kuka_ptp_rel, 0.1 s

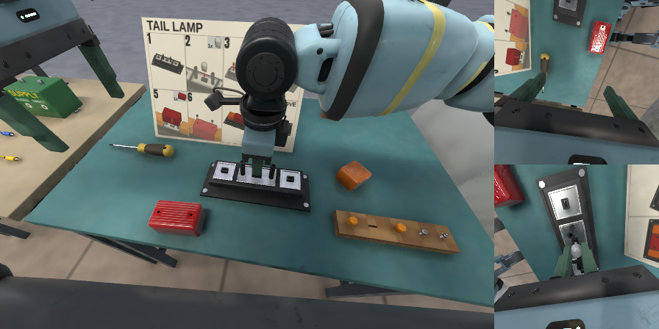R joints 136 15 -93 102 102 -88 2, 448 -3 86, 1 1 -100, 100 -9 1, 19. L joints 155 52 -89 114 -60 106 -29, 409 241 235, 0 0 -100, -100 9 0, 110. Torso joints 331. Base. Head 4 52. Camera 213 5 384, 61 4 -79, 6 -100 0

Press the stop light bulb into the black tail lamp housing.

R: PTP_REL {A1 -0.03, A2 0.12, A3 -0.01, A4 0.21, A5 -0.04, A6 0.04, A7 0.09}
R: GRIP(13.8)
